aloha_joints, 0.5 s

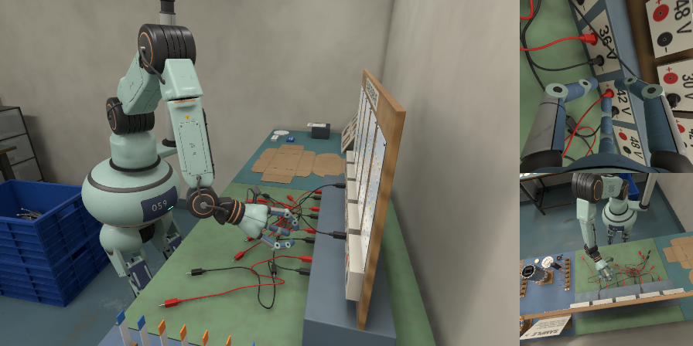R joints 15 46 114 -66 -56 75, 554 35 94, 63 60 -49, 78 -46 43, 29, tips 0 -23 146, 19 11 147, -19 11 147. Torso joints 283. Base. Camera 860 -543 556, -52 75 -40, 82 57 -1
[0.262, 0.797, 1.995, -1.154, -0.982, 1.303, 0.20, 0.000, -0.023, 0.146, 0.019, 0.011, 0.147, -0.019, 0.011, 0.147, 0.283, 0.000, 0.000, 0.000]

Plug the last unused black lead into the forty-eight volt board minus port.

[0.278, 0.750, 1.993, -1.591, -1.049, 1.368, 0.15, 0.000, -0.019, 0.147, 0.016, 0.010, 0.147, -0.016, 0.010, 0.147, 0.283, 0.000, 0.000, 0.000]
